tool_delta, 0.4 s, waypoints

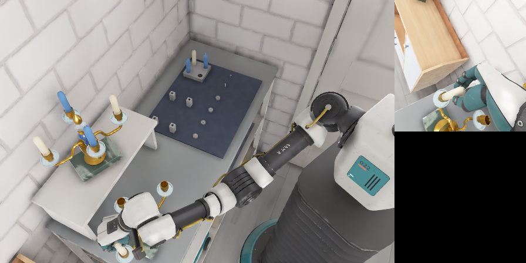R -242 1017 312, 3 100 3, -98 3 -17, 14, tips 15 32 125, 24 60 126, 6 61 125, -10 43 56, -22 41 51. Base. Camera 1272, -1 82 58, 100 1 0

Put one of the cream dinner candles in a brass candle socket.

R500500509500500500486t503513497i498490496m500498499r500500500l500500500 B500500500
